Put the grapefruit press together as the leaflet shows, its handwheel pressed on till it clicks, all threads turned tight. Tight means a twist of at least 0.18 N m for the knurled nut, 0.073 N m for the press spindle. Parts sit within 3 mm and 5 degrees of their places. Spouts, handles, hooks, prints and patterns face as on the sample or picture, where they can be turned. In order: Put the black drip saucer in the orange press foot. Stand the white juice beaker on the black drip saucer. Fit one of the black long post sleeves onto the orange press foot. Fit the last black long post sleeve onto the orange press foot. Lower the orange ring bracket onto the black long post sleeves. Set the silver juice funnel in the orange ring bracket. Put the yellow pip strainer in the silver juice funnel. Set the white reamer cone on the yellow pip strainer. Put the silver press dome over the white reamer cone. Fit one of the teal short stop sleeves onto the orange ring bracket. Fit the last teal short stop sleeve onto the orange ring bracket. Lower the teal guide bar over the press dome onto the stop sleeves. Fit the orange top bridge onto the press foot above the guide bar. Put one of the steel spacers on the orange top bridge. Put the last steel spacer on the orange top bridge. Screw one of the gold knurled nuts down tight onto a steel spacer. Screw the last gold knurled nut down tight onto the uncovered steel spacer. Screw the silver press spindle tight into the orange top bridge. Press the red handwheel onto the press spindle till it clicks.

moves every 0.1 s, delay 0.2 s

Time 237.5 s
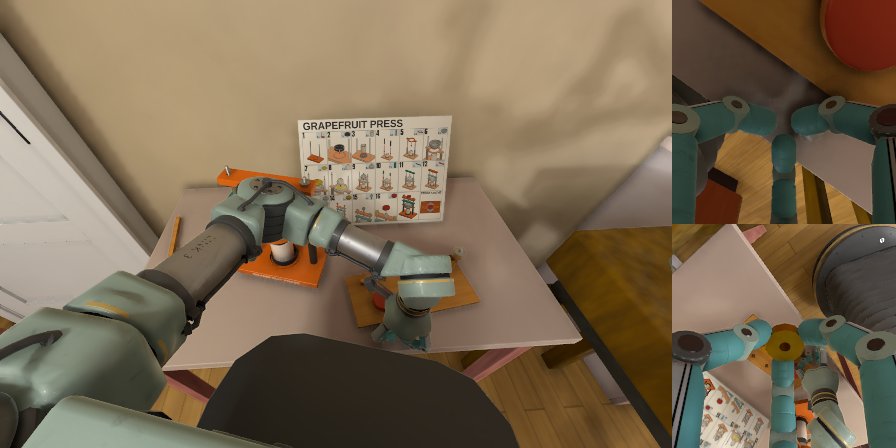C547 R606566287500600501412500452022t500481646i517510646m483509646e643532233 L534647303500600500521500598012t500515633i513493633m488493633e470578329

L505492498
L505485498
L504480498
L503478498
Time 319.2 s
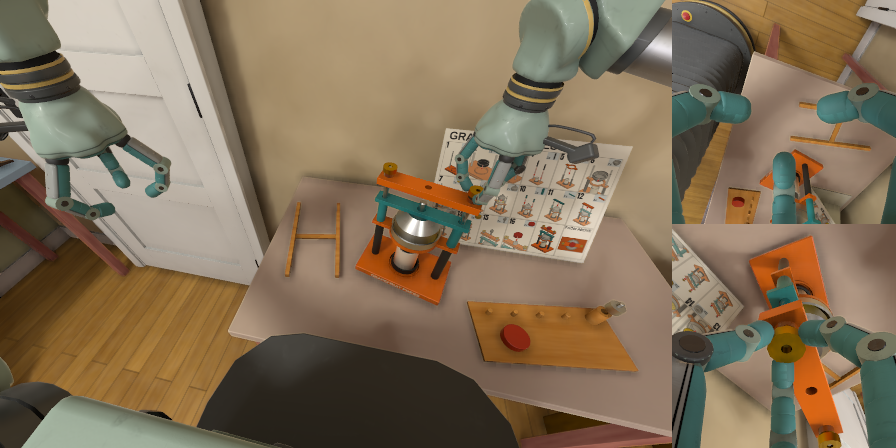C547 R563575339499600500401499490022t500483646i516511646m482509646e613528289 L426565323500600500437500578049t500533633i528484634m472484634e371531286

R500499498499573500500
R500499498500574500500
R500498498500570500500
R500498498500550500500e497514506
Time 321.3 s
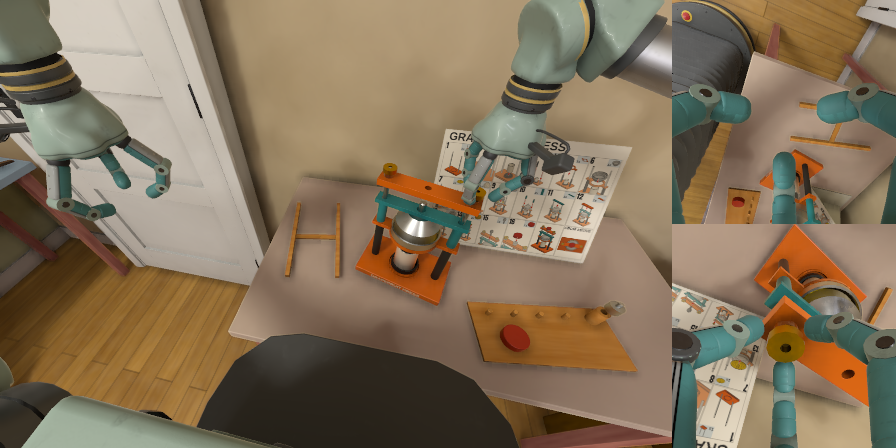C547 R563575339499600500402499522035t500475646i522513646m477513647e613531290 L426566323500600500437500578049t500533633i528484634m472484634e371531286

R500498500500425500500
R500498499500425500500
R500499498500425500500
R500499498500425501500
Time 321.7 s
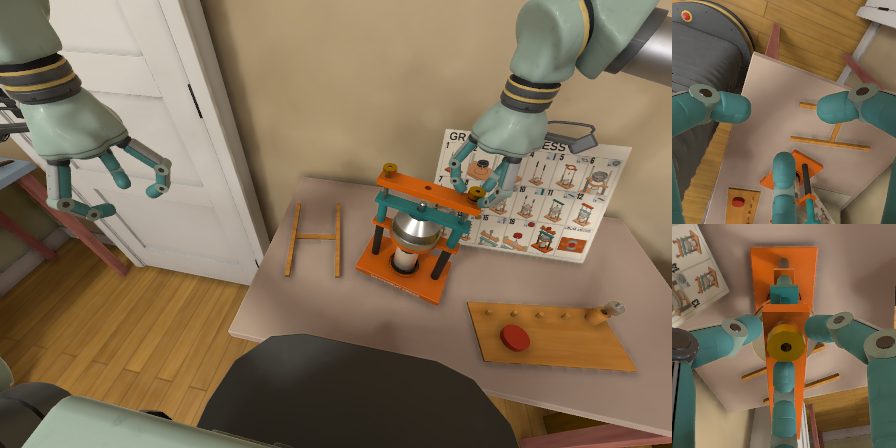C547 R563575339499600500414499448036t500474646i522513646m477513647e612527289 L426566323500600500437500578049t500533633i528484634m472484634e371531286

R500499498500425501500
R500498499501425501500
R500499499501425500500
R500499498501424500500
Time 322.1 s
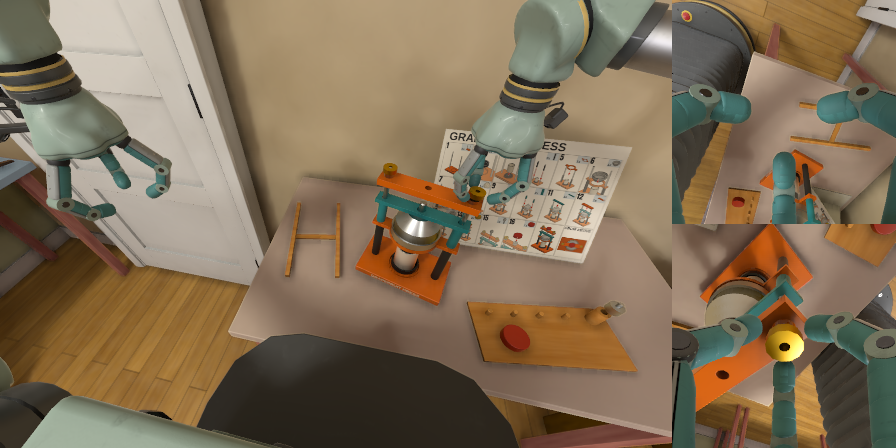C547 R563575339499600499495499400036t500474646i522513646m477513647e611523288 L426566323500600500437500578049t500533633i528484634m472484634e371531286

R500499498501424500500
R501499498500425501500
R501499498500425501500
R501499498500425501500
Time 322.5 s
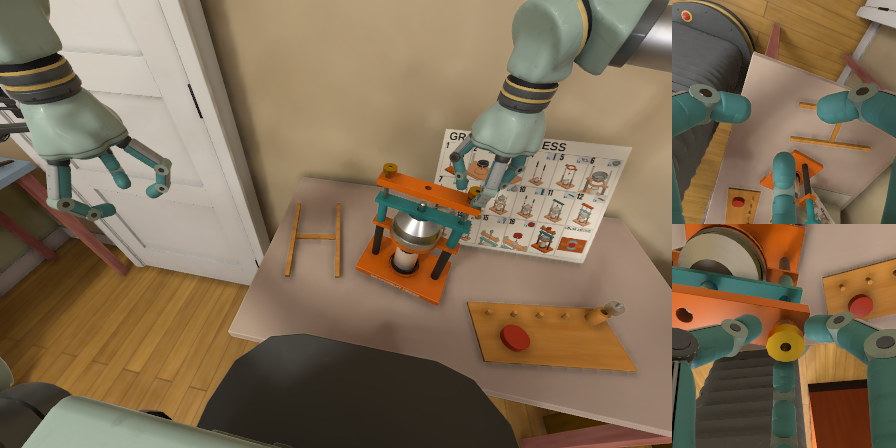C547 R562575339500600499566500425036t500474646i522513646m477513647e611520287 L426566323500600500437500578049t500533633i528484634m472484634e371531286

R501499498501425500500
R501499498501425500500
R501498498501425500500
R501499498500425500500
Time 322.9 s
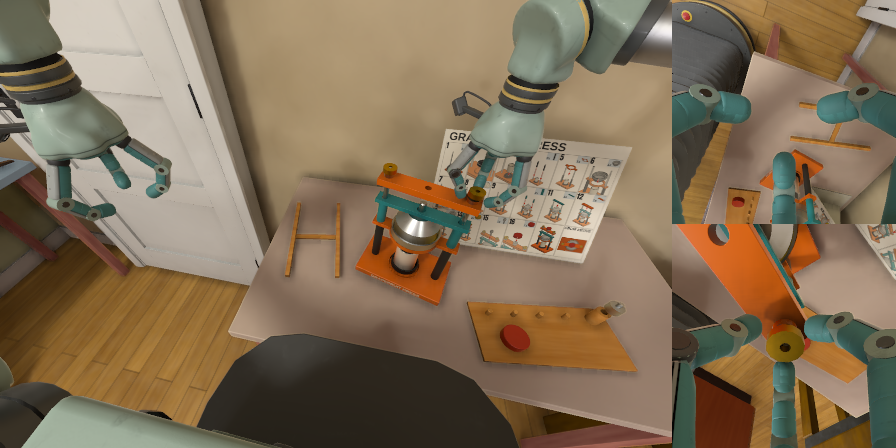C547 R562575339500600500599500513036t500474646i522513646m477513647e610517286 L426566323500600500437500578049t500533633i528484634m472484634e371531286

R501499499500425501500
R501499499500425501500
R501499499500428501500
R501499499500448500500
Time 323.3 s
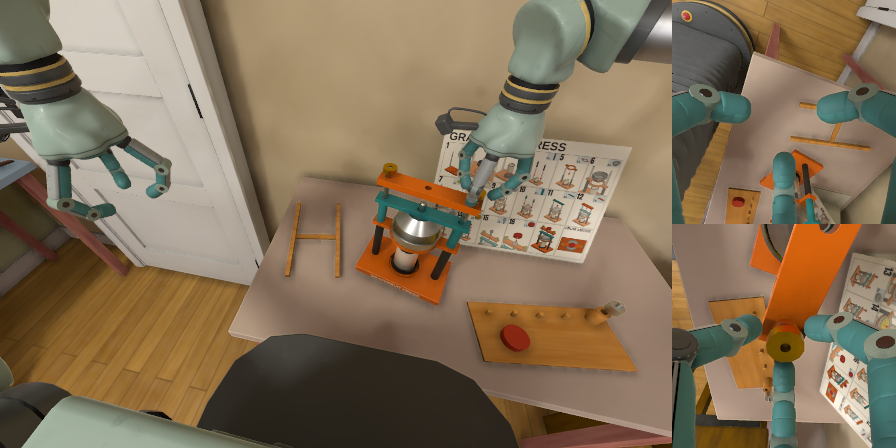C547 R563575339500600500554500584036t500474646i522513646m477513647e610515286 L426566323500600500437500578049t500533633i528484634m472484634e371531286

hold
hold
hold
hold
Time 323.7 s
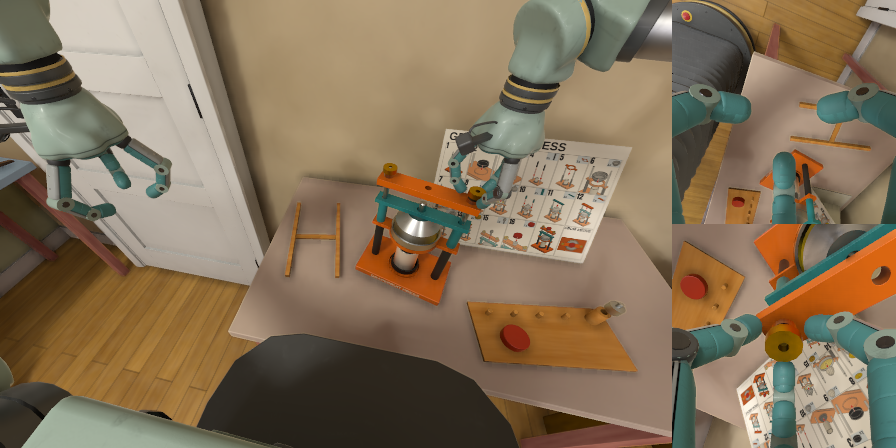C547 R563575339500600500501500600036t500474646i522513646m477513647e609514285 L426566323500600500437500578049t500533633i528484634m472484634e371531286

Rt500503500i497499500m504498500
Rt500504500i497498500
Rt500504500m504497500
R501499498500504500500t500504500i497498500m503498500
R501499498500524500500t500502499i497499499m503498498
R501499498500548500500t500506498i492496497m509495496
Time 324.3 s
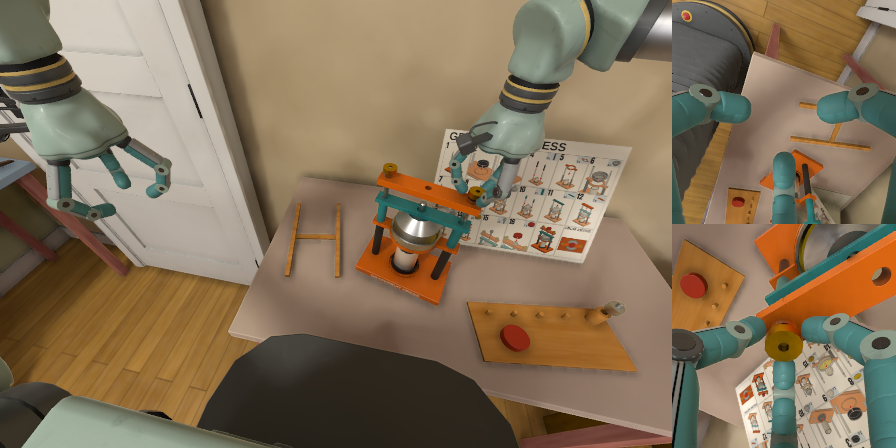C547 R563575339500600499501501600029t500477646i519511646m481511647e609514286 L426566323500600500437500578049t500533633i528484634m472484634e371531286

R501499498500566500500t500508497i489494495m512493494
R500498498500573500500
R500498498500575500500t500507497i489494495m511492495e501509504
R500498499500575500500t500509496i487493493m513492493
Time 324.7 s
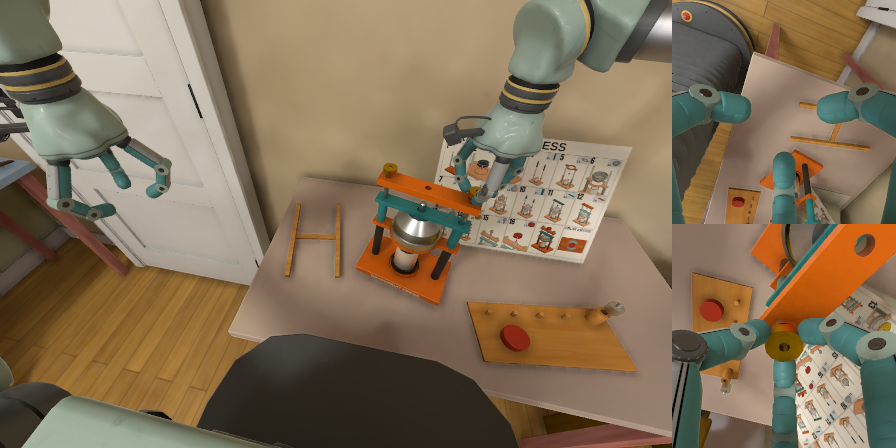C547 R563575339500600499542501591023t500480645i517510646m484510646e609515286 L426566323500600500437500578049t500533633i528484634m472484634e371531286

R501498499500575500500t500510496i485492493m515490492
R501498499500575500500
R500498498500576499500i486493493
R500499498500576499500t500510495m514491492
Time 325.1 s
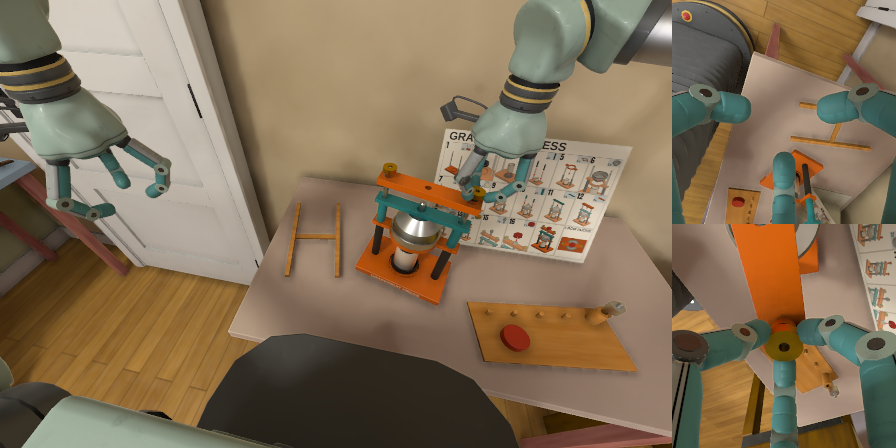C547 R563575339500600499596501527022t500481645i517509645m484510646e610517286 L425565323500600500437500578049t500533633i528484634m472484634e370531286

R500499498500576499500
R500499499500575500500t500509496i487494493m513492493
R501498499500575500500
R501498499500575500500t500510496i486493493m514491493
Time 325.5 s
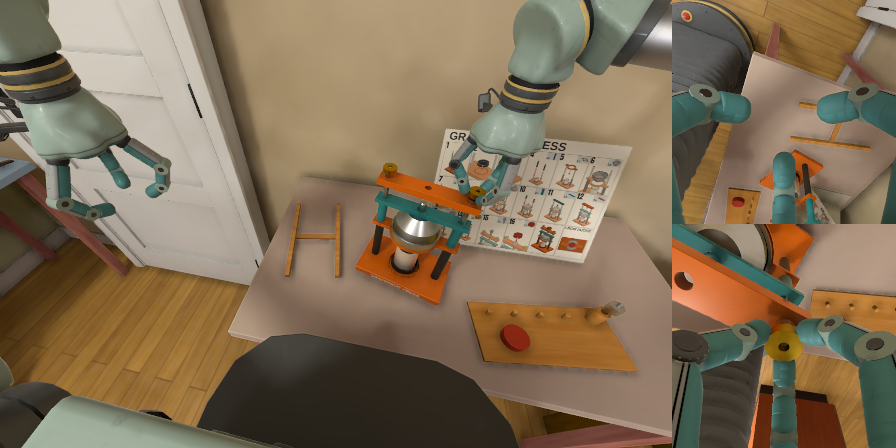C547 R563575339500600499588500452022t500481645i517509646m484509646e611519287 L426565323500600500437500578049t500533633i528484634m472484634e371531286

R501499498500576500500
R501499498500576500500
R501499498500576500500
R501499499500575500500
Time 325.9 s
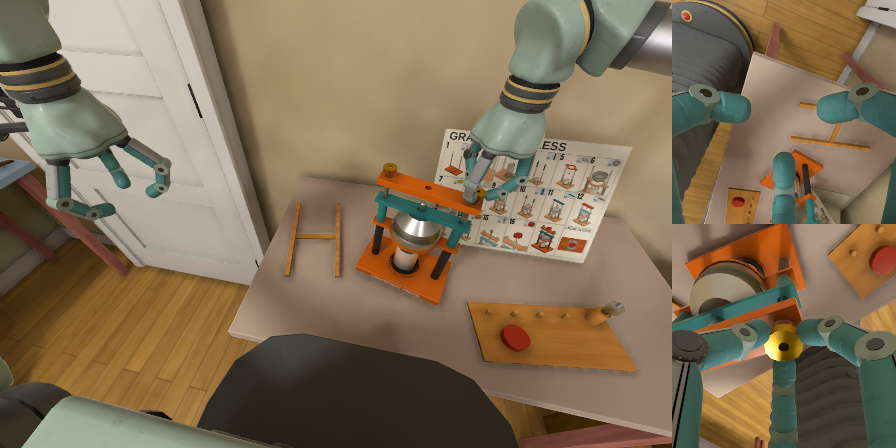C547 R563575339500600500509500400022t500481646i517509646m484510646e611522288 L426565323500600500437500578049t500533633i528484634m472484634e371531286

R501499499499575500500t500509496i487494494m513492493e499513506
R501498499499575500500
R501499499499576500500
R501499498500576499500
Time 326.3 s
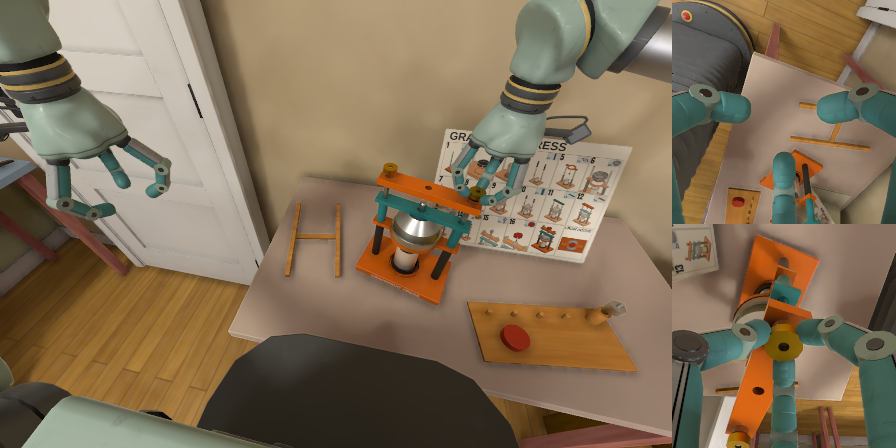C547 R563575339499600500438500422022t500481646i517509646m484509646e612525288 L426565323500600500437500578049t500533633i528484634m472484634e371531286

R501499498500576499500
R500499498500575499500t500508496i488494494m512492493
R501499498500575500500
R501499498500575500500
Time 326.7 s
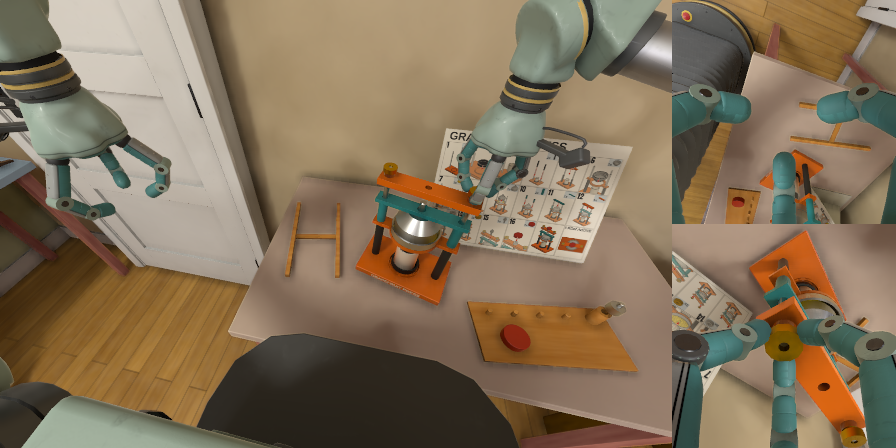C547 R563575339500600500400500509022t500481646i517510646m484510646e612529290 L426565323500600500437500578049t500533633i528484634m472484634e371531286

R501499498500575500500t500509496m514492492e498519507
R501498498500572500500t500509496i486493493m515491492
R501498498500551500500
R501498498500528500500t500510496
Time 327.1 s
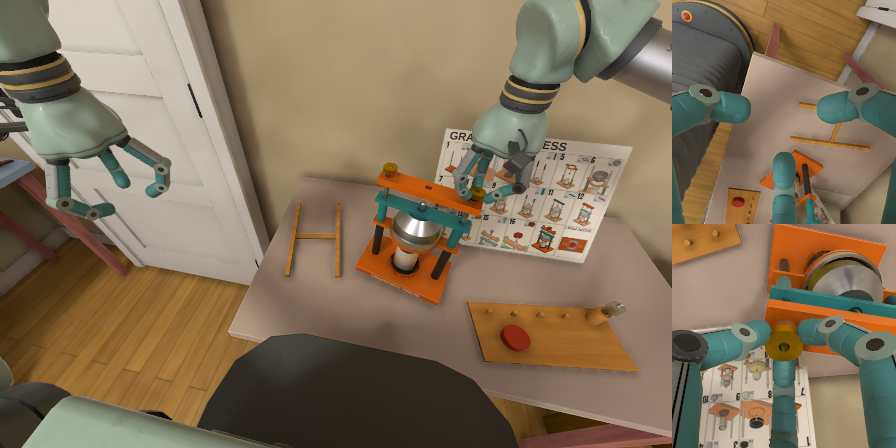C547 R563575339500600500443500582022t500481645i517510646m484510646e612534291 L426565323500600500437500578049t500533633i528484634m472484634e371531286

hold
hold
hold
Rt500507497i489494495m511493494
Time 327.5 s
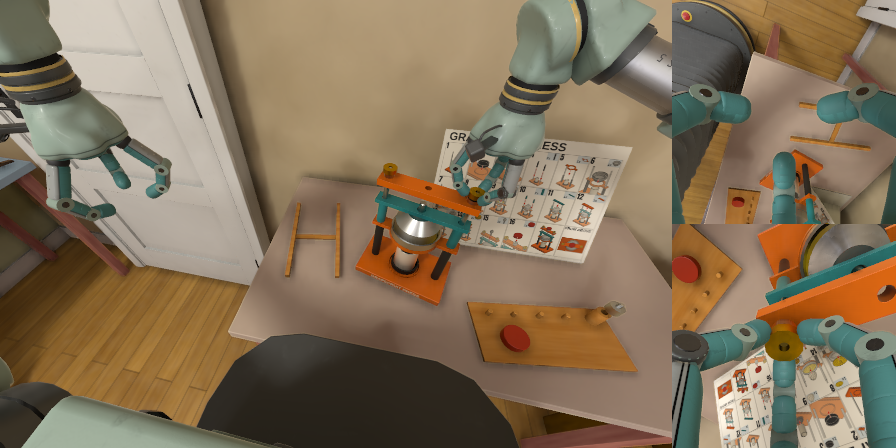C547 R563576339500600500485500599022t500481645i517510646m484510646e612538292 L426566323500600500437500578049t500533633i528484634m472484634e371531286

Rt500502499i496498498m504498498
R500498498500499500500t500499500i501500500m499500500
R500499498500495500500t500498500i502501500m498501500
R501499499500475500500t500497500i502501500m498501500
R501499499500453501500t500497500i503502500m498501500
R501499499500435501500t500498500i502501500
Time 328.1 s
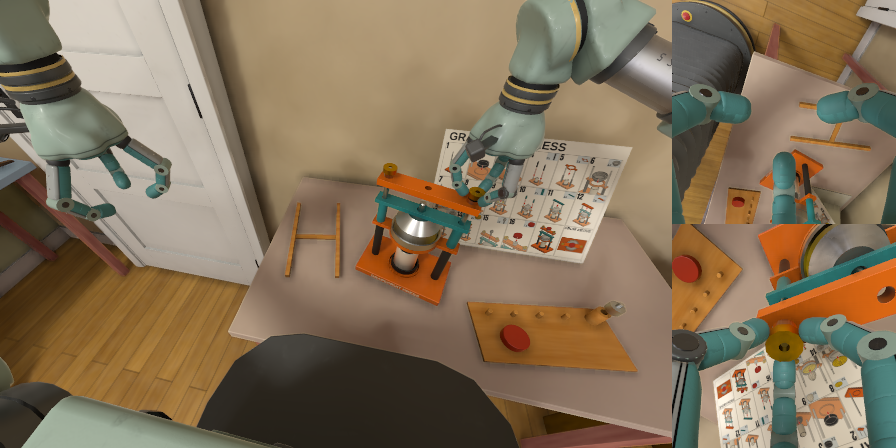C547 R563575339500600500483500599026t500479646i518511646m482511646e612537293 L426566323500600500437500578049t500533633i528484634m472484634e371531286

R501499499500428501500t500499500i502501500m498501500
R501499498501425500500t500498500i502501500m498501500
R501498499501425500500t500498501m498501500
R500499498501425500500t500498501
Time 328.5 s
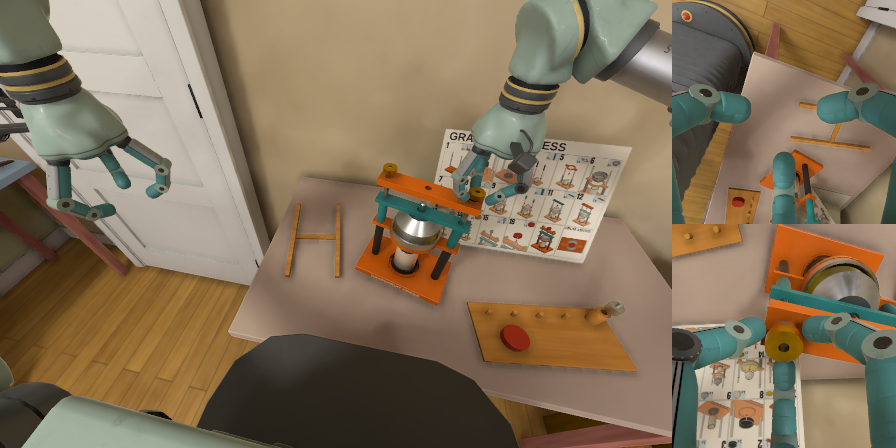C547 R563575339500600499422500562032t500476646i521512646m479512646e612534291 L426566323500600500437500578049t500533633i528484634m472484634e371531286

R500499499500425500500
R501499499500425500500
R501499499500425500500m499500500
R501498499500425501500e498492498
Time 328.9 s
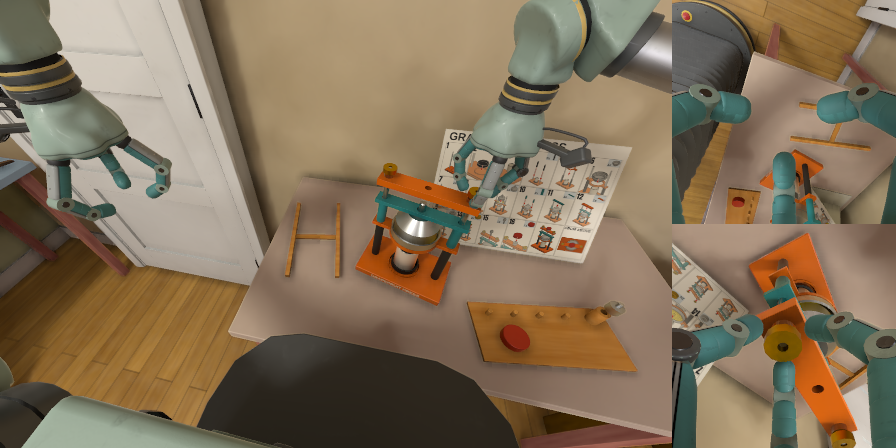C547 R563575339500600500402500480035t500474647i522513646m478513646e612529290 L426566323500600500437500578049t500533633i528484634m472484634e371531286

R501499498500425501500
R501499498500424501500
R501499498501424500500
R500499499501425500500
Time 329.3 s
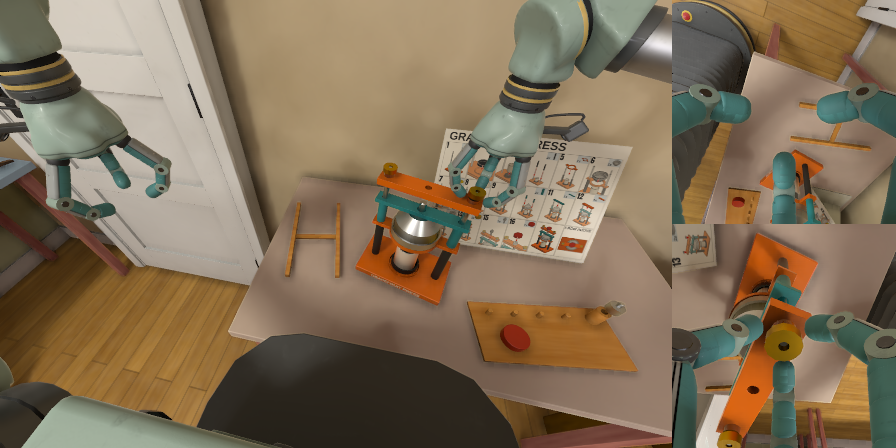C547 R563575339500600499452499412036t500474647i522513646m477513646e612525289 L426565323500600500437500578049t500533633i528484634m472484634e371531286

R500498499501425500500
R501499499500425500500
R501498498500425501500
R501499498500425501500
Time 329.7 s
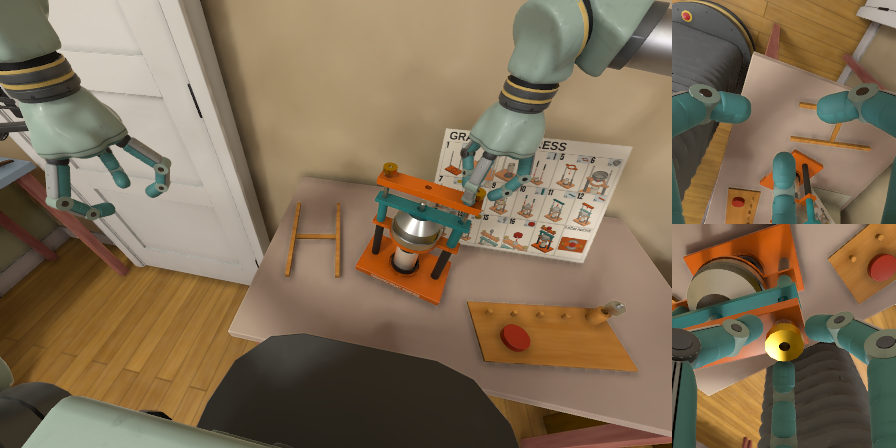C547 R563575339500600500537500407036t500474647i522513646m477513646e611522288 L426565323500600500437500578049t500533633i528484634m472484634e371531286

R501499498500425501500
R501499499501425500500
R501499499501425500500
R501499499501425500500
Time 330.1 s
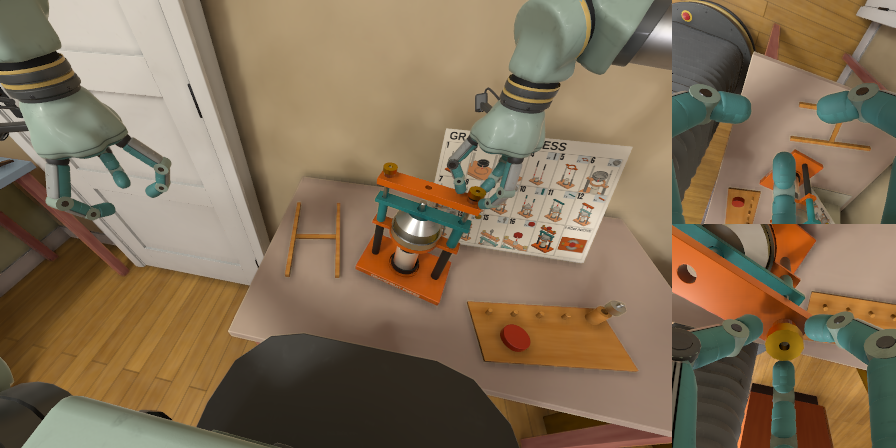C547 R563575339500600499595500468036t500474647i522513646m477513646e611519287 L426565323500600500437500578049t500533633i528484634m472484634e371531286

R501499498500424500500
R501499498500424500500
R501499498500425500500
R501498499500425501500
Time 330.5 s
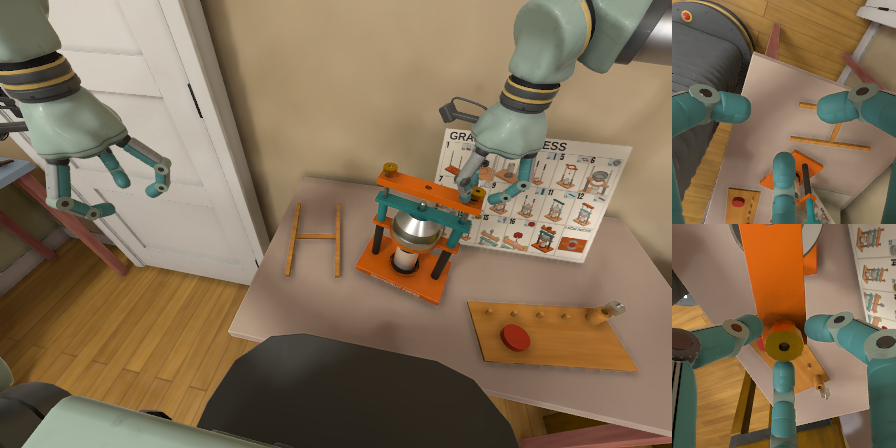C547 R563575339500600500585500553036t500474647i522513646m477513646e610516286 L426565323500600500437500578049t500533633i528484634m472484634e371531286

R501498499500429500500
R501499499500449500500
R500499499500472500500
hold
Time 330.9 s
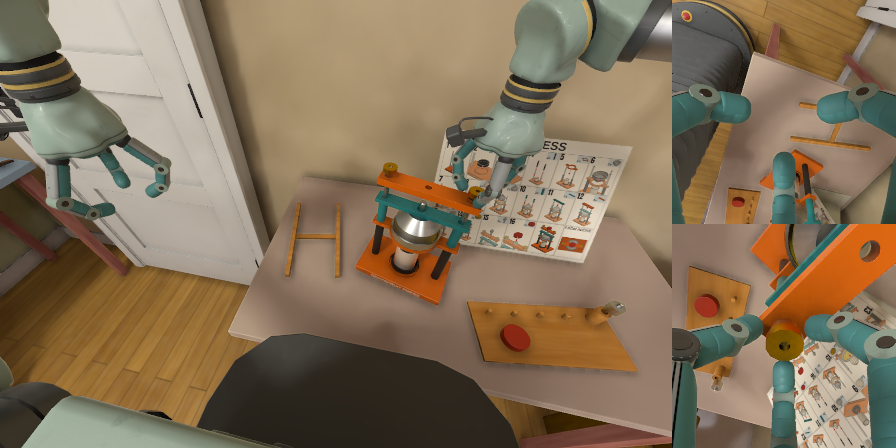C547 R563575339500600500517500599036t500474647i522513646m477513646e610515285 L426565323500600500437500578049t500533633i528484634m472484634e371531286

hold
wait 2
Rt500505500i497498500m504498500
hold
R501499498500501500500t500505500i497498500m504498500
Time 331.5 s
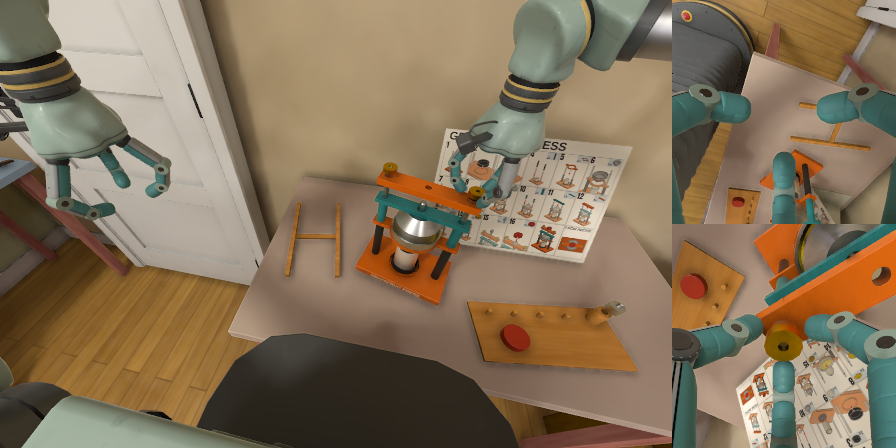C547 R563575339500600500502500600036t500474647i522513646m477513646e609514285 L426565323500600500437500578049t500533633i528484634m472484634e371531286

R501499498500505500500t500501500m501499500
R501499498500525500500t500504498i496498498m504498498
R501499499500547500500t500508496i491495496m510494495
R501499499500565500500t500509496i490494495m511494495
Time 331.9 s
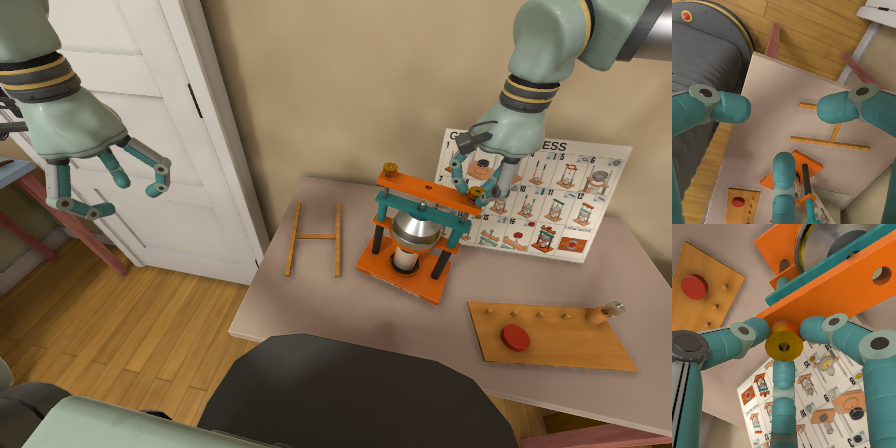C547 R563575339500600499502501600027t500479647i519511646m481511647e609514286 L426565323500600500437500578049t500533633i528484634m472484634e371531286

R501499499500572500500i490495495m510494495
R500499498500575500500t500509497i488495495m511493495
R500499498500576500500t500510496i487494494m512492494
R501499499500576500500t500511495i486494493m513491493
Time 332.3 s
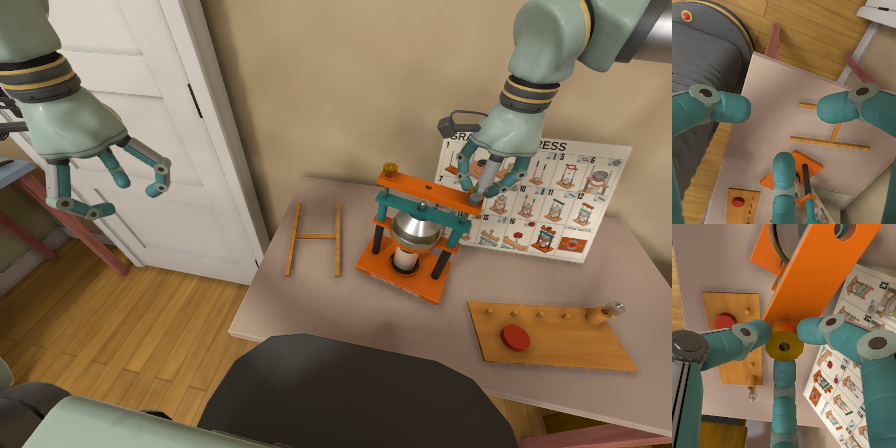C547 R563575339500600499561501579023t500481646i518509645m483510645e610515286 L426565323500600500437500578049t500533633i528484634m472484634e371531286

R501499499500575500500e502510504
R501499498500575500500
R501499498500575499500
R501499498500576499500
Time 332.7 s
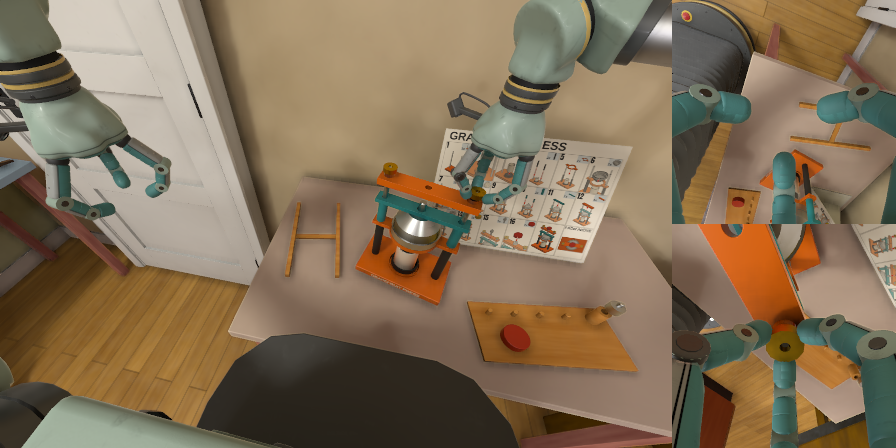C547 R563575339499600499600501504022t500482646i517509645m484510645e610517286 L426565323500600500437500578049t500533633i528484634m472484634e371531286

R501499498500576500500
R501499498500576500500
R501499498500575500500
R500499498499575500500
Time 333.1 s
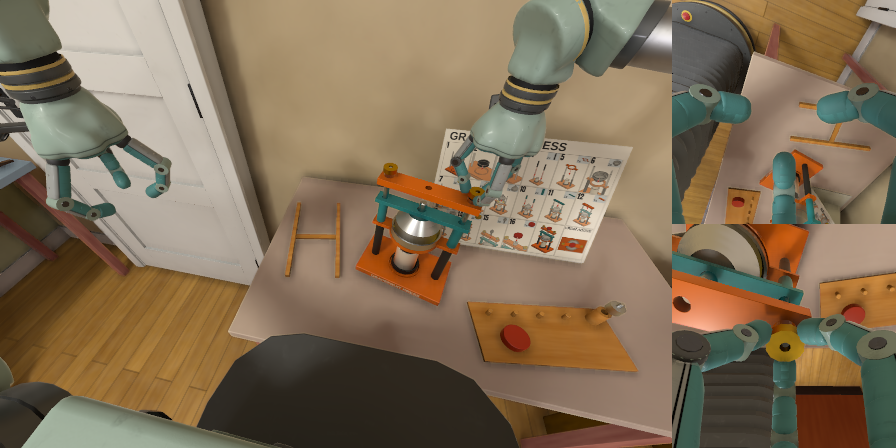C547 R563575339500600500567500426022t500482646i517509645m484510645e611520287 L426565323500600500437500578049t500533633i528484634m472484634e371531286

R500499498499575500500
R500499498500575500500
R500499498500575500500
R500498498500575500500
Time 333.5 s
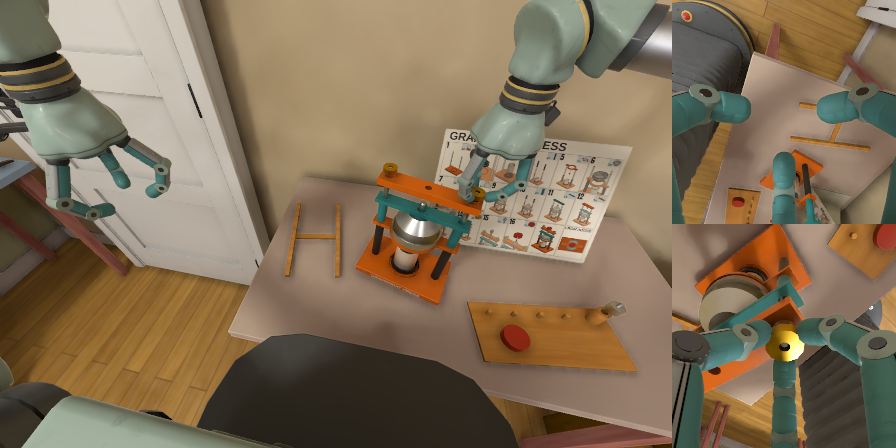C547 R563575339500600500487500401022t500481646i517509645m484510645e612523288 L426565323500600500437500578049t500533633i528484634m472484634e371531286

R500499498499576500500
R500499498499576500500e498514507
R500499498499576500500
R500499498500575500500
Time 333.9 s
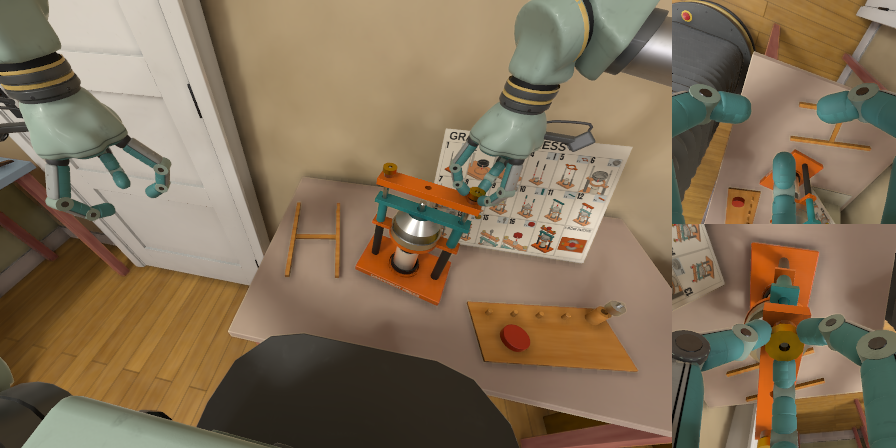C547 R563575339500600500416500447022t500481646i517509645m484510645e612526289 L425565323500600500437500578049t500533633i528484634m472484634e371531286

R500498498500575500500
R500499498500575500500m512491493
R500499498500575500500
R500499499500575500500
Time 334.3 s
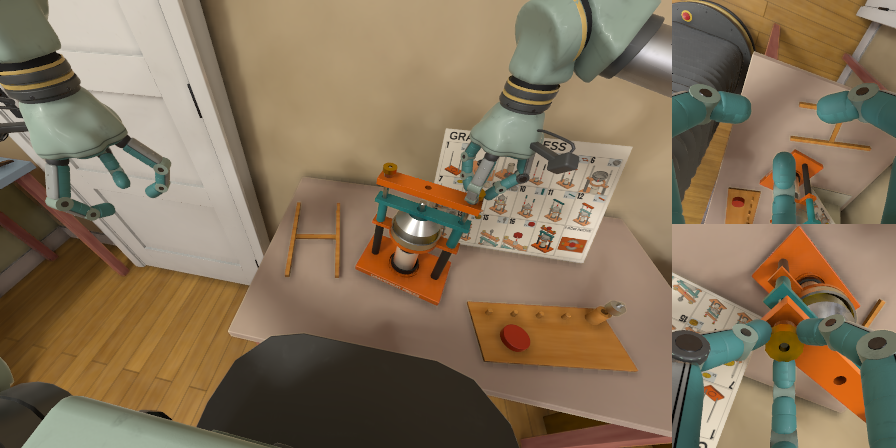C547 R563575339500600500405500531022t500481646i517509645m483510645e612531290 L425565323500600500437500578049t500533633i528484634m472484634e371531286

R500499499500571500500e496519508
R501499499500551500500
R501499499500528500500
hold
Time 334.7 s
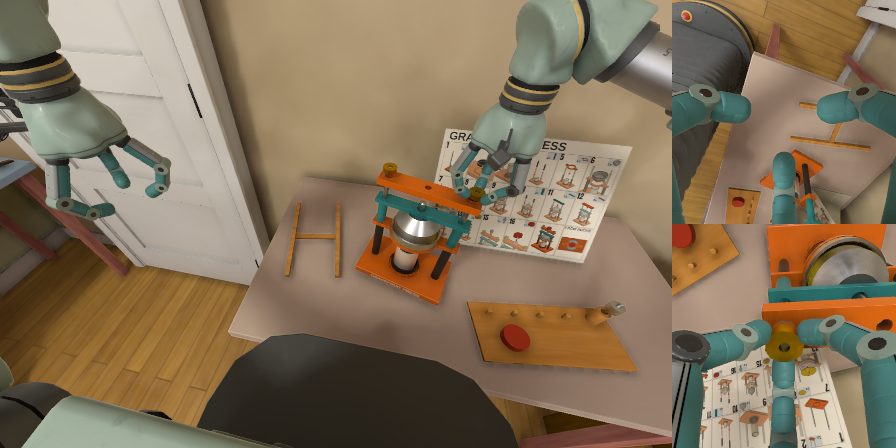C547 R563575339500600500462500592022t500481646i517509645m483509645e612536292 L426565323500600500437500578049t500533633i528484634m472484634e371531286

Rt500507497i491497497m508494496
hold
hold
Rt500504499i495498498m504497498
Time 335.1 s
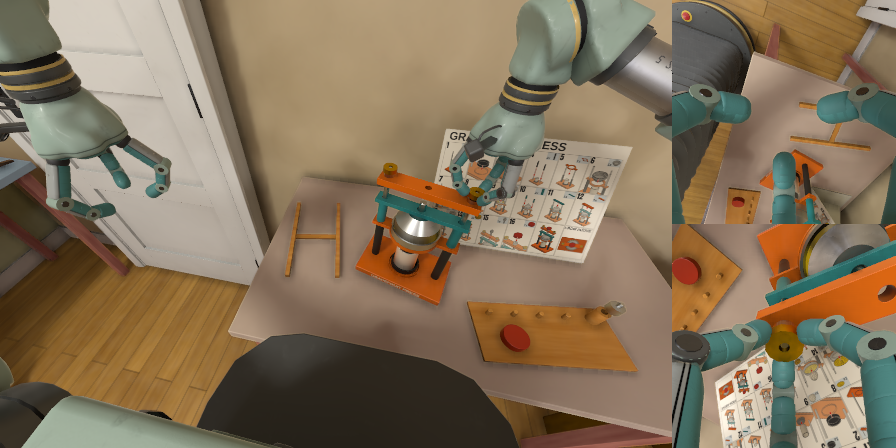C547 R563576339500600500485500599022t500481646i517509645m483509645e612538293 L426565323500600500437500578049t500533633i528484634m472484634e371531286

Rt500501500i500500499m501500500
Rt500499500i501501500m499501500
R501499499500495500500t500498500i502501500m498501500
R501499499500475500500t500497500i502501500m497501500
R500499499500452500500i502501500
R500499498500435501500i501500500
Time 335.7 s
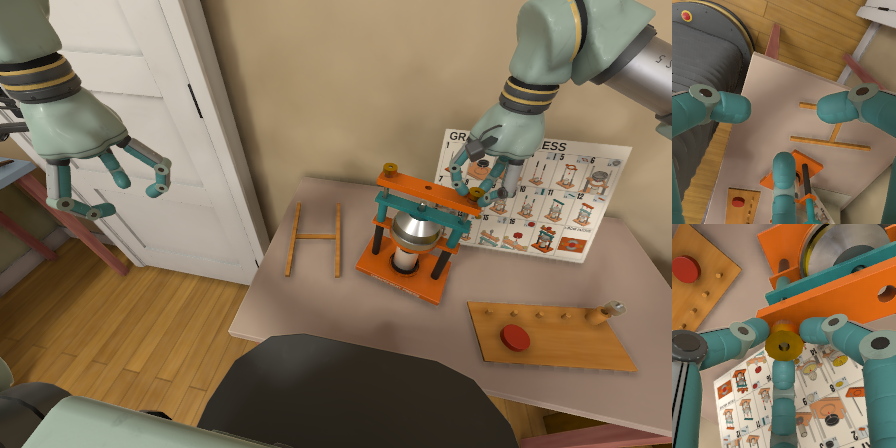C547 R563576339500600500482500598027t500479646i519511645m481511646e612538293 L426565323500600500437500578049t500533633i528484634m472484634e371531286

R500499498500428501500t500498500i501501500m499501500
R501499498500426501500t500498500i501501501m499501500
R501498498500425500500t500498500i502501501
R501498499501425500500t500498500i502501501m499501501
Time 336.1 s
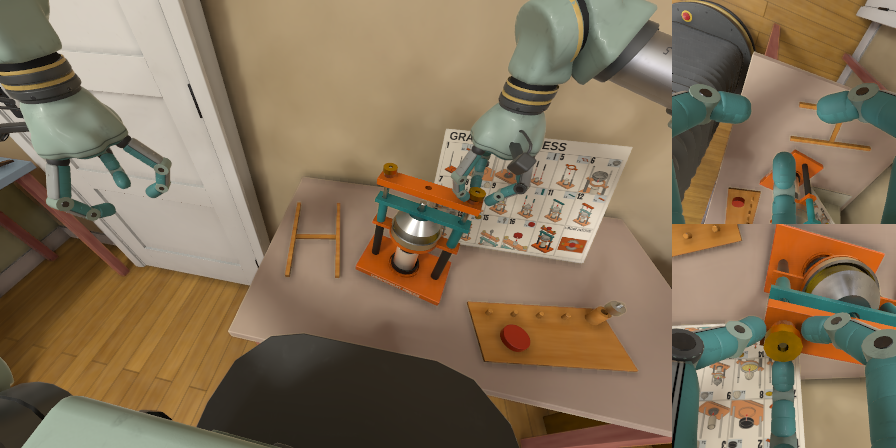C547 R563576339500600499422500562032t500476646i520512645m479512646e612534292 L426565323500600500437500578049t500533633i528484634m472484634e371531286

R500498499501425500500
R500499499501425500500
R501499498500425500500
R501499498500425500500
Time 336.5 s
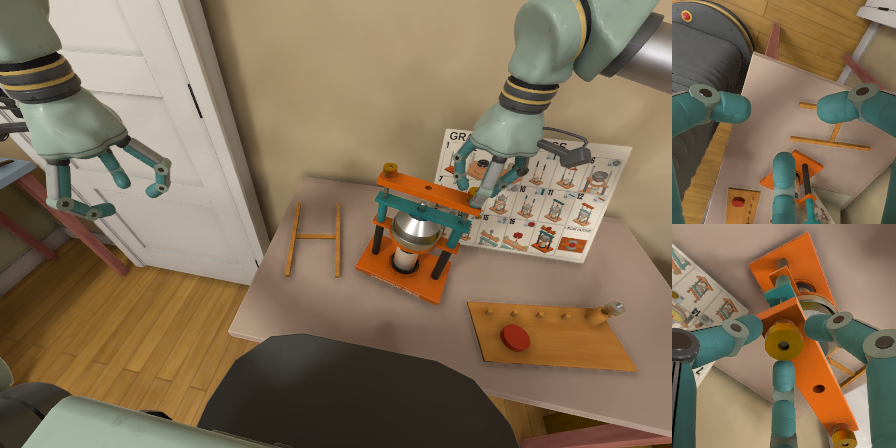C547 R563575339500600500402500480035t500474646i522513646m478513647e612529290 L426565323500600500437500578049t500533633i528484634m472484634e371531286

R501499498500425500500
R501499498500424501500e498494499
R501499498500424501500
R501499499500425501500
